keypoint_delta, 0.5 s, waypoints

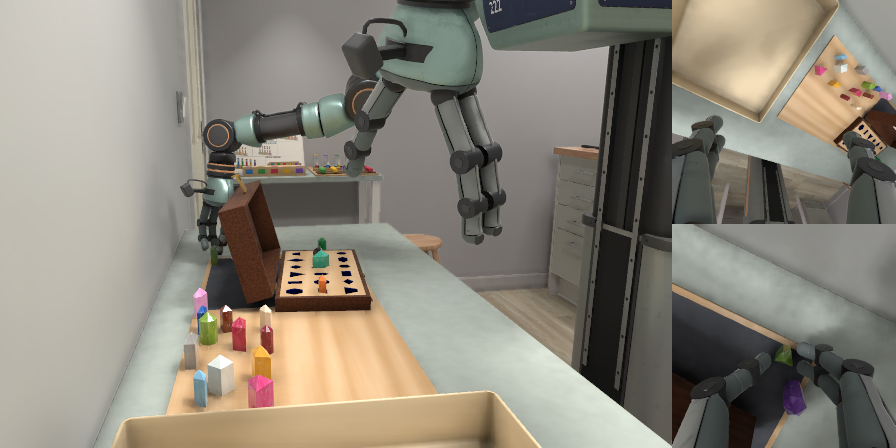R -263 296 1143, -11 99 -9, -61 0 79, 28, tips 0 -23 146, 12 22 147, -12 22 147. L 65 69 459, -4 97 26, -64 -22 74, 126, tips 0 75 145, 12 -74 147, -12 -74 147. Base. Camera 348, 0 21 98, 100 0 0

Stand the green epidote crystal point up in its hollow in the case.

R503509500503499496498499503t500500500i500500500m500500500 L500500500 B500500500
